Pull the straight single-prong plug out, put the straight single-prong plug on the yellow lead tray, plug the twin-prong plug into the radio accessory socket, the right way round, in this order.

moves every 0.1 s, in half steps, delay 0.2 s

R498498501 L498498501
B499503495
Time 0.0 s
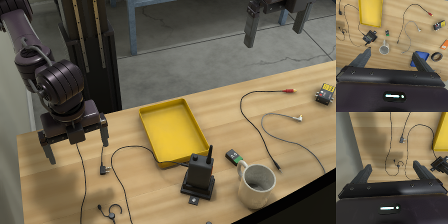C548 R449675372500600500591500541110e401631448 L553619405500600500591500541110e564518474

B498510482
B497520466
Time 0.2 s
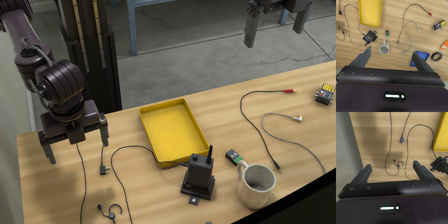C548 R449675373500600500591500541110e401631448 L553619405500600500591500541110e564518473

B496530451
B496536440
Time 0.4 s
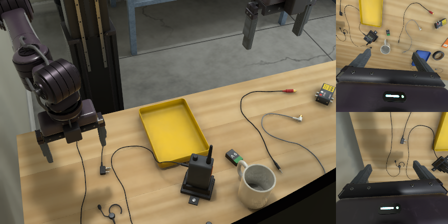C548 R446675374500600500593500536110e403631452 L551618402500600500593500536110e567518470

B496539435
B495540435
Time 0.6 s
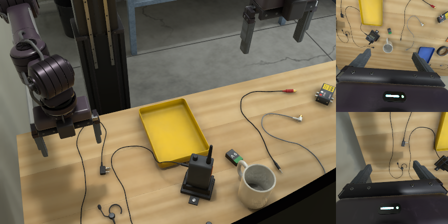C548 R443675379500600500596500528110e407631460 L551618396500600500596500528110e571518463

B495537439
B496530448
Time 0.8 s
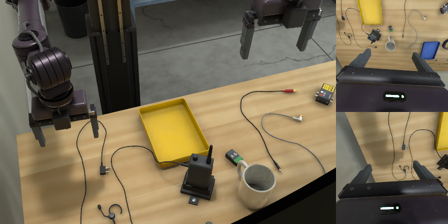C548 R442675383500600500598500520110e410631464 L550619392500600500598500520110e574518458

B497522462
B499512478
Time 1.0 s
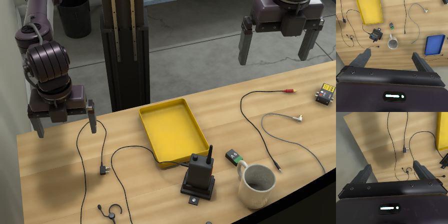C548 R440675388500600500600500510110e418631475 L548619386500600500600500510110e579518447

hold
hold
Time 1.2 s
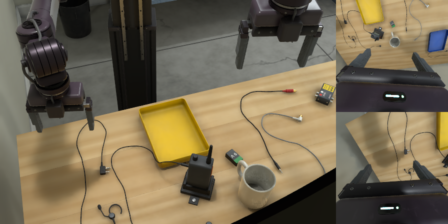C548 R438675390500600500600500506110e420631477 L547619383500600500600500506110e580518443

hold
hold
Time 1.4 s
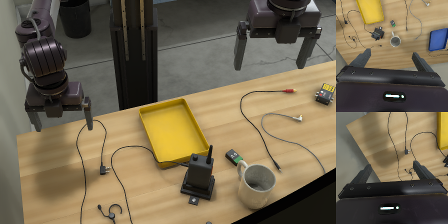C548 R438675389500600500600500506110e420631477 L546619383500600500600500506110e580518443

hold
hold
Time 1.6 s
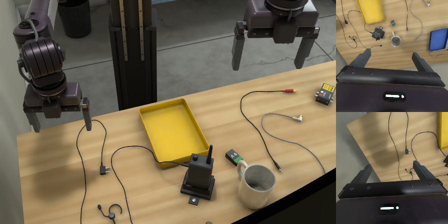C548 R437675389500600500600500506110e420631477 L546619383500600500600500506110e580518443

hold
hold
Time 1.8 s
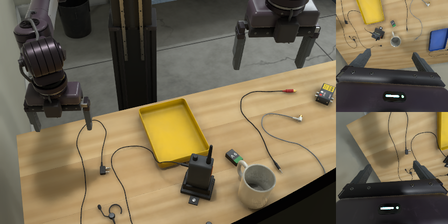C548 R438675390500600500600500506110e420631477 L546619383500600500600500506110e581518443

hold
L495498503
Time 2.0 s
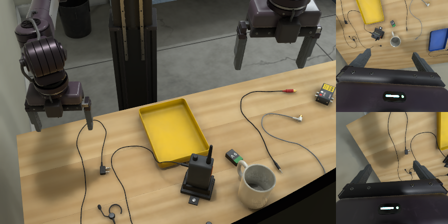C548 R438675390500600500600500506110e420631477 L547619383500600500600500506110e581518443

R500502502500500500460 L498506508497500505460
R501510502500500500460 L500522516491498518460
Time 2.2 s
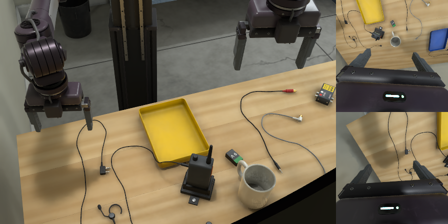C548 R438675390500600500600500506110e420631477 L546619383500600500600500506110e581518443

R503518503500500500460 L503540530484494531460e570554568
R505526505 L503556540477492546460e584574605
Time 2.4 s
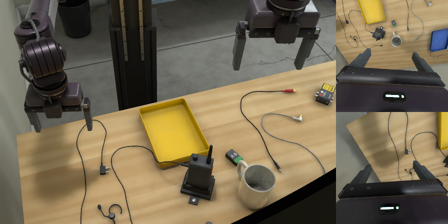C548 R438676389500600500600500506110e420631477 L546620384497600498600503506110e582519444

R505528505 L496556542473494551460e571582614
R503526505498498500460 L488544532478498542460e546576589
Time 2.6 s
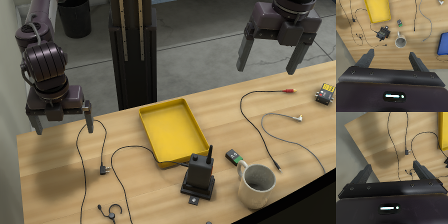C548 R438679390500600501600500506097e419631477 L547627388478597489597523508078e594529458

R501524502498498500460 L485530519484500533468e526564562
R498524500500500500460 L487528513487502528500e518566552
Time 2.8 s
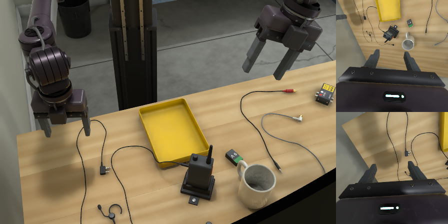C548 R440682390500600500600500506068e418631477 L546633392462590480592540506050e600538469

R499522498500500498470 L487528513487504528500e516564551
R502526500 L480532516485508536500
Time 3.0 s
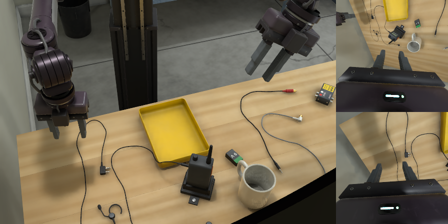C548 R440685390500600500600500506040e417632477 L545636394452585476587550503032e602545475

R505528503 L473534518482512541500
R505528505 L471538520482516541500
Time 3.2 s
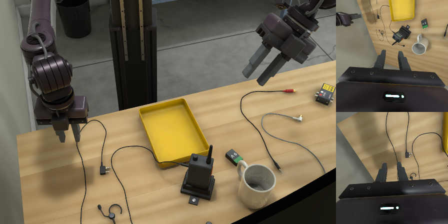C548 R439687390500600500600500506024e417631477 L543638394444579473582558500032e603549478

R503524503 L466536512483522537500e492622517
R500522502 L457534508481526535500e479640501
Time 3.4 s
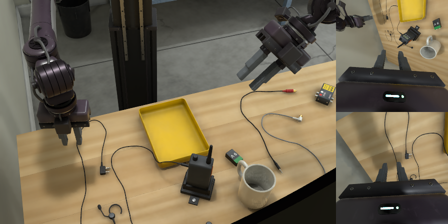C548 R441691390500600500600500507024e416631476 L540643396428564472569572488032e603559481

R500520502 L447530499480532530500e470624472
R500514500500498500500 L441532496480538522500
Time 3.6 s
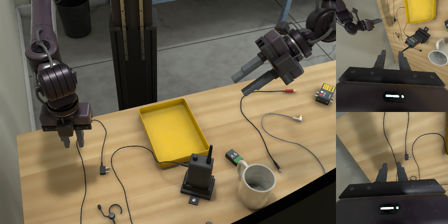C548 R441693390500600500600500507024e415631476 L536647397418551475557579477032e601573482

R500510502 L440530492480544516500
R498506501 L439530489478548507500
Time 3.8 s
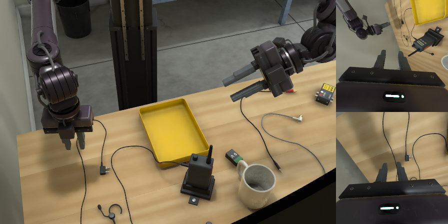C548 R441695390500600500600500507024e415631476 L529651396411542484545582464032e597585476

L438532485474554496500
L440534485473556485500
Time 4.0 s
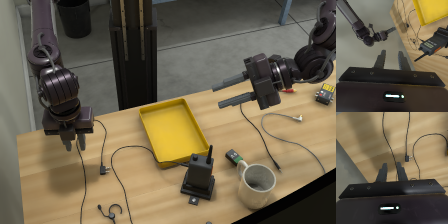C548 R441696390500600500600500507024e414631476 L523655395407537497534580450032e592592465

L444534484469556474500e449476379
L452534484467552465500e455460397
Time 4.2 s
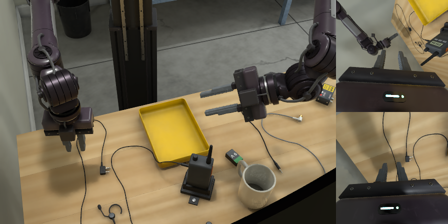C548 R441696390500600500600500507024e414631476 L516659393410542513525573436032e586594451

L465534483467548459500e454466417
L470536487468544455500
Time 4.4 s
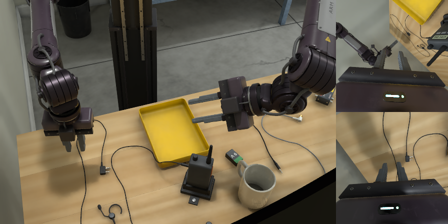C548 R441696390500600500600500507024e414631476 L511663390420555524519561423032e581589440

L477534486465540450500
L481534487463536450500
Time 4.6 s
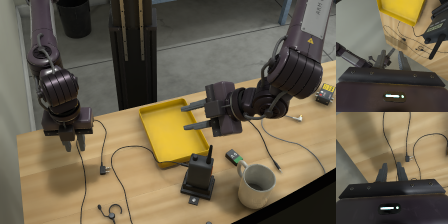C548 R441696390500600500600500507024e414631476 L508667389435570529514548414032e576587433

L484532488463532450500
L491530487463528448500
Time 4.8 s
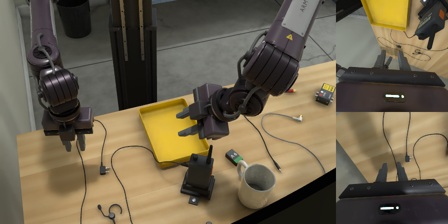C548 R441696390500600500600500507024e414631476 L506671387453585526508534406032e573585428

L495530488461526447500
L498528491459524447500
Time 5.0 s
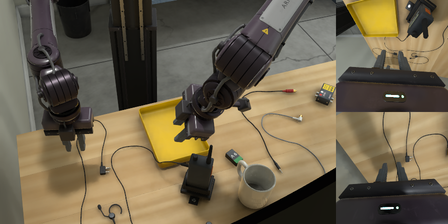C548 R441696390500600500600500507024e414631476 L505675385474595518503519402032e569584425

L502526492459522447500
L504524493459522447500
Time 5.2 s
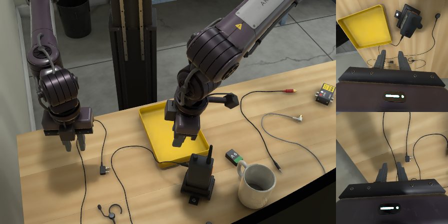C548 R441696390500600500600500507024e414631476 L505677384489599508497508400032e567583423

L504522493461520449500
L501516494465516457500e420508472
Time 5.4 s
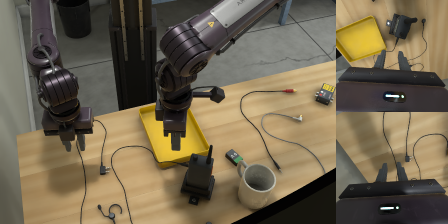C548 R441696390500600500600500507024e414631476 L505680383509599493489494401032e561583420

L502512499473510467500e428498476
L502506499482506479500e448494483
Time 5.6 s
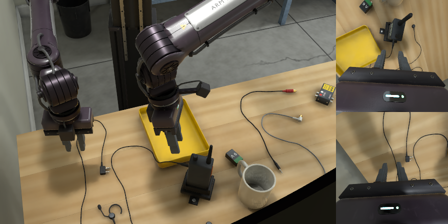C548 R441696390500600500600500507024e414631476 L505683382528593475478481404032e549585415

hold
L501500502499502498500
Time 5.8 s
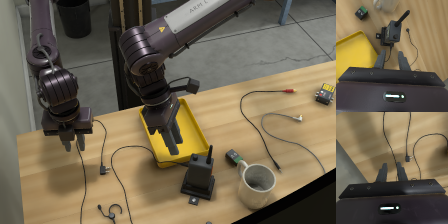C548 R441696390500600500600500507024e414631476 L505683381535588468473476407032e543584413

hold
hold
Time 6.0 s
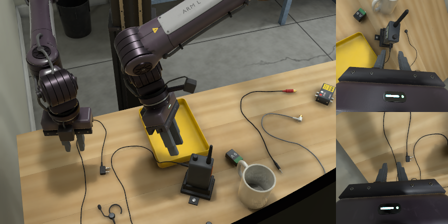C548 R441696390500600500600500507024e414631476 L505684381536587467473476407032e543584413

hold
L499498504
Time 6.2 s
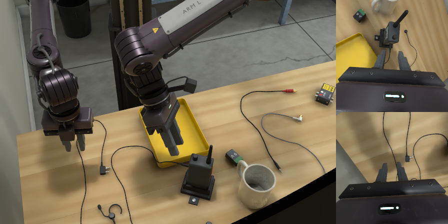C548 R441696390500600500600500507024e414631476 L506684381536587467472476407032e543584413

R501498504 L501498506
L501498506
hold
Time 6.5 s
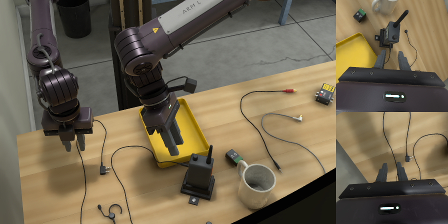C548 R441696390500600500600500507024e414631476 L506684381536587467472476407032e543584413

hold
L505518497500498500494
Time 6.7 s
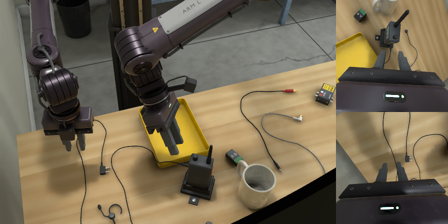C548 R441696391500600500600500507024e414631476 L506684382536587467472476407032e543584413

L512538493
L514546491
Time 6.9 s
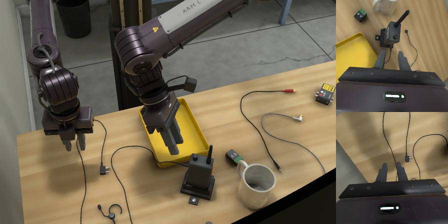C548 R441696391500600500600500507024e414631476 L506684382536587467472476407032e543585413

L515544489
L513538491
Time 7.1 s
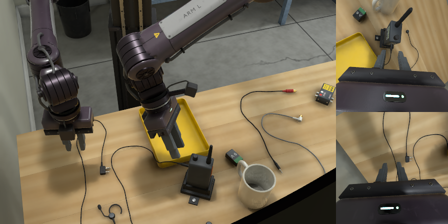C548 R441696391500600500600500507024e414631476 L507689381537587467473476407026e542587414

L510528492
L505512495
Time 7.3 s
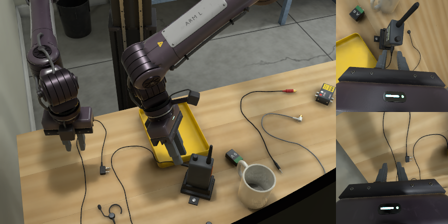C548 R441696391500600500600500507024e414631476 L509694379537587467473476407026e542589415

L502502500
hold
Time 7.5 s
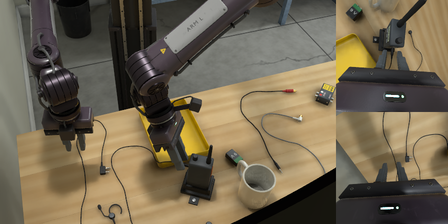C548 R441696391500600500600500507024e414631476 L510697378537587467473476407026e542589415

hold
L501498502500500500474
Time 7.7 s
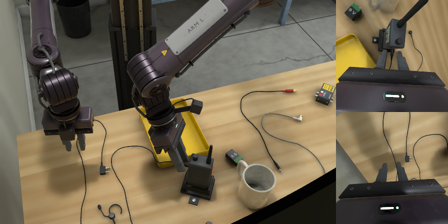C548 R441696391500600500600500507024e414631476 L510697378536587467473476407026e542589415

hold
hold
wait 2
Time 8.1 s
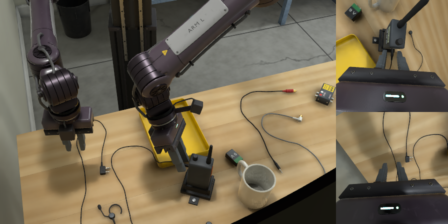C548 R441696391500600500600500507024e414631476 L510697378536587467473476407022e542589415

hold
L500498502
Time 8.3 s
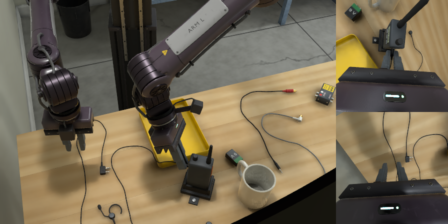C548 R441696391500600500600500507024e414631476 L510697378536587467473476407006e542589415

L493498504
L484498506
L477498509
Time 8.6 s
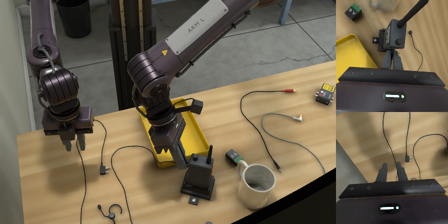C548 R441696391500600500600500507024e414631476 L510697378536587467473476407006e542589415

L470498511
L464498514
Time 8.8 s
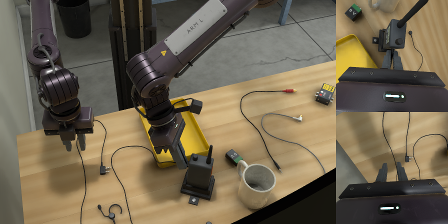C548 R441696390500600500600500508024e414631476 L509697378537587467473476407006e540590415

L466498512
L467498510
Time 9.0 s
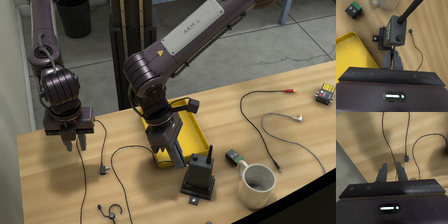C548 R442696390500600500600500508024e414631476 L507697379537587467473476407006e539590415

L471500509
L482500508
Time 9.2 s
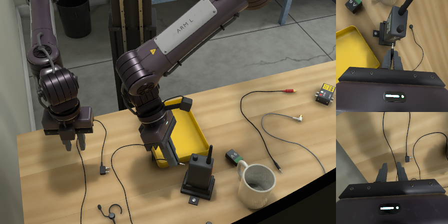C548 R441696391500600500600500507024e414631476 L502697380536587467473476407006e535592415

hold
hold
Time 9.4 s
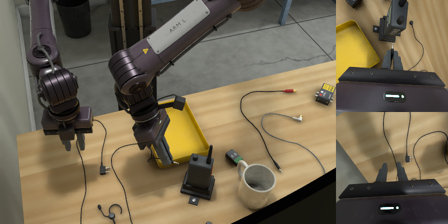C548 R441696391500600500600500507024e414631476 L499697381536587467473476407006e533592416

hold
hold
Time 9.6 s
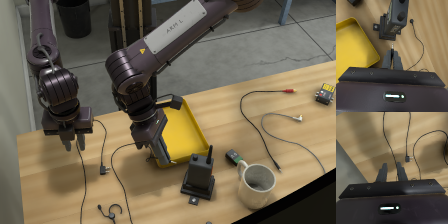C548 R441696391500600500600500507024e414631476 L499697381536587467473476407006e533592416

hold
L502498500
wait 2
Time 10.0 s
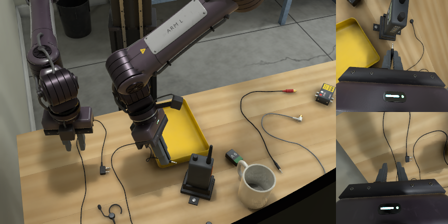C548 R441696391500600500600500507024e414631476 L499697381536587467473476407006e533592416

L501498502
hold
L503498505500500502500
L506496518502492509500e521492499
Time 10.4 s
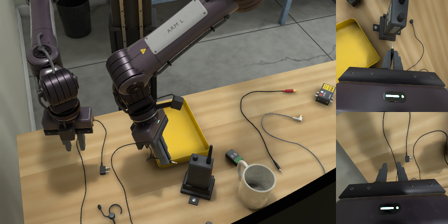C548 R441696391500600500600500507024e414631476 L499697381536587467473476407006e534592416

L509494537504484517500e541492502
L513492557507474522500
